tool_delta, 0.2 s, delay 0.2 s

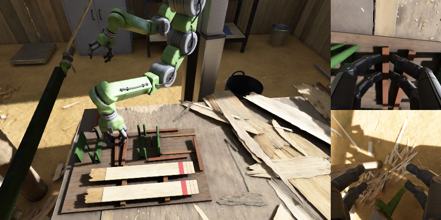R -384 573 1040, -57 82 -3, 74 53 42, 73, tips 18 -45 147, 18 44 146, -18 44 146, -18 -44 146. L -213 689 533, 0 100 0, 99 0 15, 11, tips 18 13 147, 18 -14 146, -18 -13 147, -18 13 147. Base. Camera 1438, 0 69 72, 100 0 0

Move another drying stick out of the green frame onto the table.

R500500500500500500501t500500500i500500500m500500500r500500500 L500503494500500500489t500491496i500513495m500514494r500486494 B500500500
